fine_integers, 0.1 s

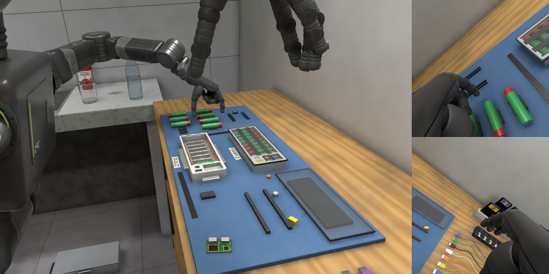R 445 -338 339, 0 0 -100, 100 0 0, 96, tips 15 -12 123, 21 106 124, 4 106 125, -13 107 122, -28 104 102. L 531 311 53, 0 0 -100, -100 0 0, 55, tips 15 1 125, 15 -95 125, 6 -44 74, -10 -40 66, -21 -39 59. Base. Camera 330 -665 407, 17 90 -41, 98 -21 -5
44491,-33835,33873,-22209,-22191,6,9600,1497,-1203,12307,2111,10564,12424,396,10632,12533,-1253,10667,12163,-2814,10435,10223,53063,31133,5263,-22178,22224,23,5489,1520,59,12476,1510,-9492,12528,620,-4367,7412,-975,-4023,6572,-2099,-3941,5932,0,0,0

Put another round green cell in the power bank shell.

44483,-33847,33873,-22209,-22191,8,9600,1492,-1200,12307,2113,10562,12425,393,10631,12533,-1256,10666,12164,-2816,10434,10224,53031,31085,5244,-22172,22188,45,5521,1523,88,12472,1514,-9512,12526,621,-4390,7426,-982,-4018,6540,-2071,-3945,5936,0,5,-3
